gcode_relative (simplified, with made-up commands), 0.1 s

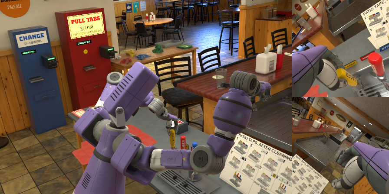R 451 -452 658, 35 7 -93, 92 12 36, 47, tips 15 16 125, 24 77 125, 6 77 125, -10 40 66. L 463 104 309, -2 0 -100, -99 -11 2, 22, tips 15 -26 124, 24 -63 125, 7 -63 125, -10 -41 57. Base. Camera -504 -1070 1143, 52 77 -37, 80 -59 -8

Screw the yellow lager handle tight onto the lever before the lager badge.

T1 G91 G1 X0.0 Y0.0 Z0.0 A0.0 B0.0 C0.0 S46.8
T2 G91 G1 X-0.2 Y-0.4 Z0.0 A0.1 B0.1 C-10.2 S7.3
